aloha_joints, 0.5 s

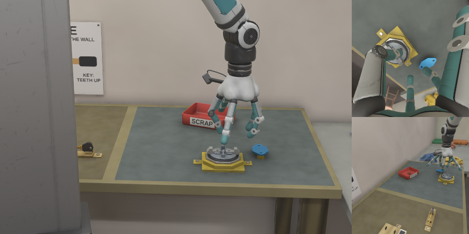R joints 72 51 90 0 38 33, 240 -554 84, 0 0 -100, -25 -97 0, 64, tips 0 -40 146, 113 -37 129, 23 32 146, -23 32 146, -112 -37 129. Torso joints 823. Camera -1098 -96 647, 91 -20 -35, -21 -98 1
[1.256, 0.899, 1.576, -0.001, 0.667, 0.571, 0.40, 0.000, -0.040, 0.146, 0.113, -0.037, 0.129, 0.023, 0.032, 0.146, -0.023, 0.032, 0.146, -0.112, -0.037, 0.129, 0.823]

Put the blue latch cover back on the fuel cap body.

[1.266, 1.012, 1.347, 0.001, 0.786, 1.627, 0.41, 0.000, -0.040, 0.146, 0.113, -0.037, 0.129, 0.023, 0.032, 0.146, -0.023, 0.032, 0.146, -0.112, -0.036, 0.130, 0.823]
